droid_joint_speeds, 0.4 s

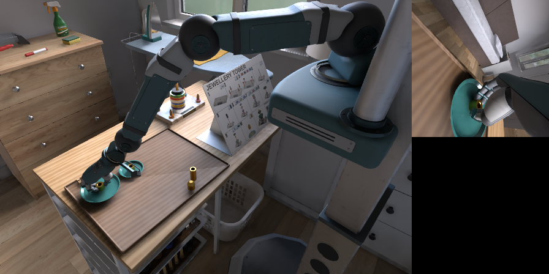R joints -46 86 63 -12 -35, 542 488 862, 37 -11 -92, 29 96 0, 18, tips 16 31 124, 24 63 125, 6 64 125. Torso joints 876. Base. Camera -140 668 1534, 56 -56 -61, -71 -71 0

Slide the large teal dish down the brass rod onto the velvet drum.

[0.17, -0.57, 0.66, -0.10, 0.00, 0.97, -0.001, 0.013, -0.005, 0.000, -0.003, -0.001, 0.000, -0.003, -0.001, 0.000, 0.000, 0.000, 0.000]
